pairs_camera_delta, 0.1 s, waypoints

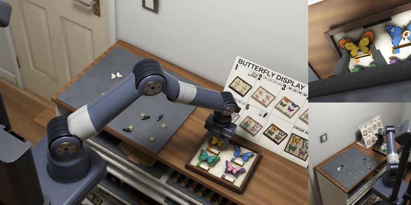R 247 157 1797, -4 69 73, 86 40 -32, 51. Base. Camera 1443, 3 -69 -72

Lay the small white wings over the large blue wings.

position x=+0 y=-6 z=-6 rotation rx=-0.2 ry=+0.6 rz=-0.1 | base forward=+0 left=+0 turn_left=+0.0
